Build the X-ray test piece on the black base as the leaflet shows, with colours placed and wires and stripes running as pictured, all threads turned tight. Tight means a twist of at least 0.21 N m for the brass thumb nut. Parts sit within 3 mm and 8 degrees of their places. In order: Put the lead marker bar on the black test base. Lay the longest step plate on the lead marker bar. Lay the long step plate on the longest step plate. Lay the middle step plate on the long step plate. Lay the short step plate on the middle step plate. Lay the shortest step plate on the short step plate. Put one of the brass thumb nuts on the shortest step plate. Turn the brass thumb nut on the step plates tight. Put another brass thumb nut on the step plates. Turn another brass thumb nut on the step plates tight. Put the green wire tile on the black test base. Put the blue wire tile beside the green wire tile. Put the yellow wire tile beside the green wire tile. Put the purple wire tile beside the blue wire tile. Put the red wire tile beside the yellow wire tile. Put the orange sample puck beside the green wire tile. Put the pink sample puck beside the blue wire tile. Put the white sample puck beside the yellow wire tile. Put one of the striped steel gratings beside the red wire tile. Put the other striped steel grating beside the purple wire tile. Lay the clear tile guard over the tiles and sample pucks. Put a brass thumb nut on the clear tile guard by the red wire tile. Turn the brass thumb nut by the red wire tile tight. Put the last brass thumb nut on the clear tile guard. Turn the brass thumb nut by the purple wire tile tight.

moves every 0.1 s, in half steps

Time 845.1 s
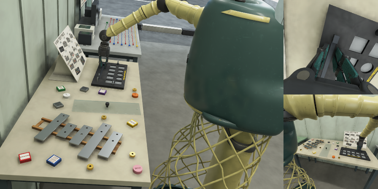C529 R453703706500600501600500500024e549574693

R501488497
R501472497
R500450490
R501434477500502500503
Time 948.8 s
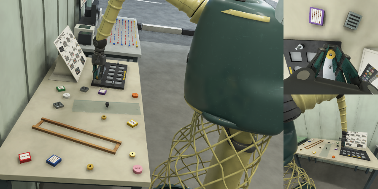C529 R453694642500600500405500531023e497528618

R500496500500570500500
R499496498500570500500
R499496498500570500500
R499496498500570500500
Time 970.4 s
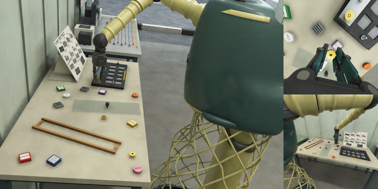C529 R457682615500600500592500538025e531557679

R489498607500456500500e550504538
R490498606501456502500e548510535
R490498606501458502500e546508532
R491500603501458502500e541512528
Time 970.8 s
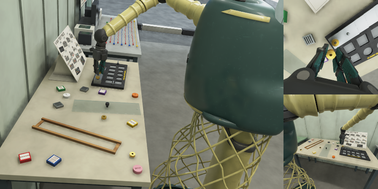C529 R455682636500600499578501563025e542559687

R490502594503460501500e536516524
R491504582502466499500e526512516
R492510559500476500500
R494514538501484502500
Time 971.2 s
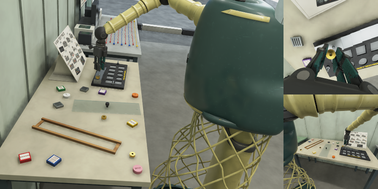C529 R452684655500600499559501581025e548562691

R500518517
R501514504
R500508500500498500500
hold
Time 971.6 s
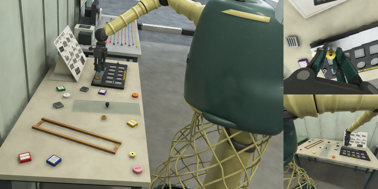C529 R452687656500600500556500583025e548563691

R502498499500500500500
R501498497
hold
hold
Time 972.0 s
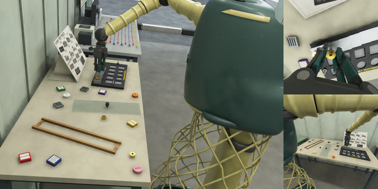C529 R452687656500600500557500582025e548563691

hold
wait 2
R500502500
R500506500
R502508499
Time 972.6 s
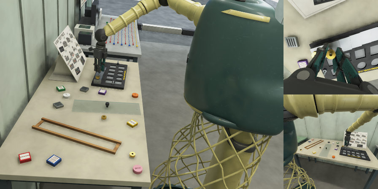C529 R452688656500600500557500583025e547564691

R502510499
R502510499
R499510498
R499510498
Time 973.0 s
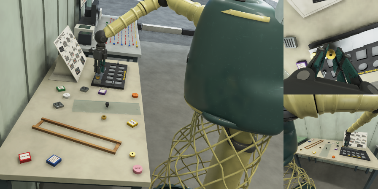C529 R452690656500600500557500582025e546565691

R502510499
R502510499
R500498500
hold
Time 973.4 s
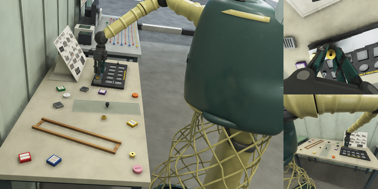C529 R452691656500600499556501583025e546565690

hold
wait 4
R502496499
hold
R499500498
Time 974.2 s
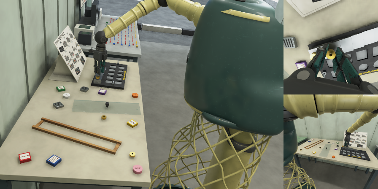C529 R453691656500600500557500582025e546565690

R499506498
R499510498
R500514500
R500512500
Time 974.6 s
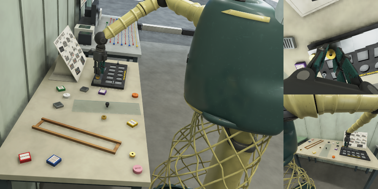C529 R452693656500600500557501582025e545566690

R502508499
R500498500500500500500
hold
hold
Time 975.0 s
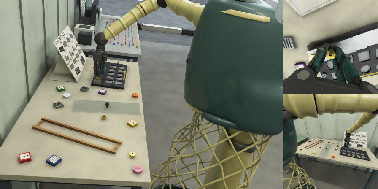C529 R452694656500600499557501582025e545566690

hold
hold
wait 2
R500500500500508500500
R500500500502520499500
